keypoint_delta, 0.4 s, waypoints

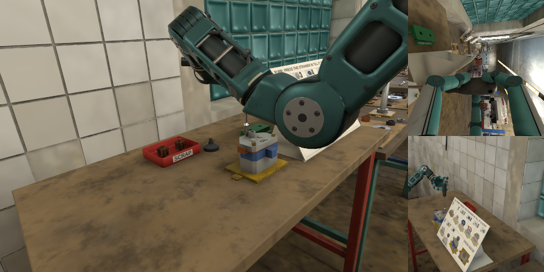R 97 52 687, 67 9 74, 47 -82 -32, 31, tips 0 -21 150, 18 11 150, -26 15 150. Base. Camera 346, -3 34 94, 100 8 0

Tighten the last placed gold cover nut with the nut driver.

R574499464355488542348512578t498512495i469495483m542484471 B500500500
